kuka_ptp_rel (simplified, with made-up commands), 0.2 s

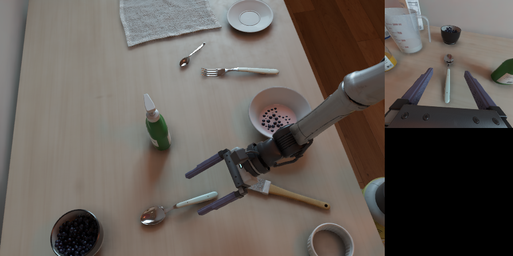R joints -26 7 77 74 148 41 13, 443 310 67, 56 66 -49, 76 -65 0, 80. Camera 274 498 828, 31 -37 -88, -85 -52 -7

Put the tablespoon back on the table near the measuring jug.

PTP_REL {A1 -0.57, A2 -4.60, A3 -5.49, A4 4.89, A5 -4.61, A6 -7.83, A7 5.39}
